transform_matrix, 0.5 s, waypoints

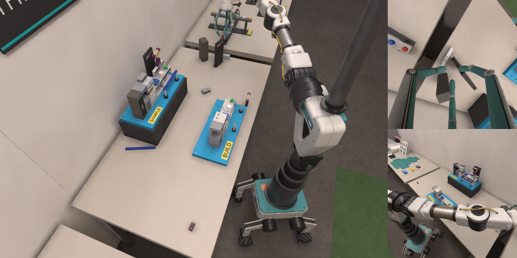R 299 -829 187, 6 17 -98, 35 92 18, 37, tips 0 -25 199, 21 12 200, -22 13 200. Base. Camera 523 585 1084, 0 -60 -80, -100 5 -3
matrix: -0.934 0.352 0.061 0.299 0.357 0.918 0.173 -0.829 0.005 0.183 -0.983 0.187; gripper: 0.037; thumb: 0.000 -0.025 0.199; index: 0.021 0.012 0.200; middle: -0.022 0.013 0.200
base: 0.000 0.000 0.000

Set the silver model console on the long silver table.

matrix: -0.931 0.360 0.061 0.297 0.365 0.917 0.164 -0.826 0.003 0.174 -0.985 0.021; index: 0.022 0.012 0.200; middle: -0.022 0.012 0.200
